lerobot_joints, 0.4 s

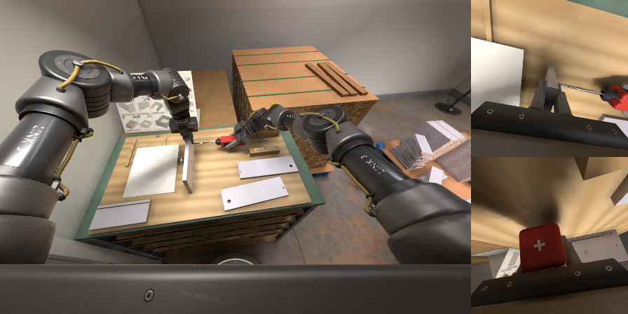R joints 80 2 -125 39 -9 49 -110, 665 37 937, -7 75 -65, -99 -10 -1, 42. L joints 98 14 -126 64 -62 21 -29, 644 219 975, 1 0 -100, 13 -99 0, 16. Torso joints 825. Base. Head 0 52. Camera 125 0 1514, 61 0 -79, 0 -100 0
{"right_j1.pos": 79.7, "right_j2.pos": 1.5, "right_j3.pos": -124.9, "right_j4.pos": 38.9, "right_j5.pos": -9.3, "right_j6.pos": 49.2, "right_j7.pos": -110.0, "right_grip.pos": 38, "left_j1.pos": 98.1, "left_j2.pos": 13.7, "left_j3.pos": -125.7, "left_j4.pos": 64.2, "left_j5.pos": -62.0, "left_j6.pos": 20.8, "left_j7.pos": -29.4, "left_grip.pos": 14, "t1.pos": 825.4, "forward.pos": 0.0, "left.pos": 0.0, "turn_left.pos": 0.0, "pan.pos": 0.0, "tilt.pos": 52.1}

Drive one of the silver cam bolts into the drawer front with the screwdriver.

{"right_j1.pos": 79.4, "right_j2.pos": 0.1, "right_j3.pos": -124.4, "right_j4.pos": 38.1, "right_j5.pos": -9.4, "right_j6.pos": 49.2, "right_j7.pos": -109.1, "right_grip.pos": 29, "left_j1.pos": 97.7, "left_j2.pos": 14.1, "left_j3.pos": -124.4, "left_j4.pos": 64.5, "left_j5.pos": -60.4, "left_j6.pos": 21.7, "left_j7.pos": -29.8, "left_grip.pos": 0, "t1.pos": 825.4, "forward.pos": 0.0, "left.pos": 0.0, "turn_left.pos": 0.0, "pan.pos": 0.0, "tilt.pos": 52.1}
